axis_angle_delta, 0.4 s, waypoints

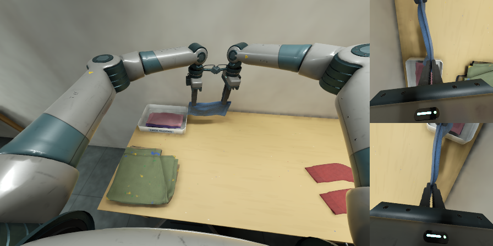R 724 -165 1021, -1 0 -100, 99 16 -1, 7. L 694 7 1021, 0 -1 -100, -99 -16 0, 6. Base. Head 5 48. Camera 136 9 1473, 66 6 -75, 9 -100 0

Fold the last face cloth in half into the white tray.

right position: 0.0 -0.2 -0.1; rotation: -0.89 -0.36 0.29 0.1; gripper: 0.6
left position: 0.0 0.0 -0.1; rotation: 0.95 0.17 0.24 0.4; gripper: 0.6
base: -0.2 1.9 0.4
